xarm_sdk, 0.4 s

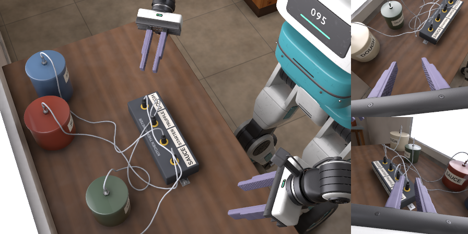R 465 -270 143, 68 65 -35, 69 -72 0, 25. L 523 213 204, 33 -49 -81, -82 -57 0, 60. Camera 849 465 1110, -30 -47 -83, -83 55 -1
right.set_servo_cartesian([464.6, -270.3, 142.9, 179.6, -69.8, 44.0])
right.set_gripper_position(168)
left.set_servo_cartesian([522.7, 212.6, 204.4, 179.9, -36.0, -55.4])
left.set_gripper_position(400)

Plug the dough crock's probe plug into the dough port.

right.set_servo_cartesian([452.4, -279.5, 194.7, 180.1, -70.2, 43.6])
right.set_gripper_position(400)
left.set_servo_cartesian([522.7, 212.7, 204.4, 179.9, -36.0, -55.4])
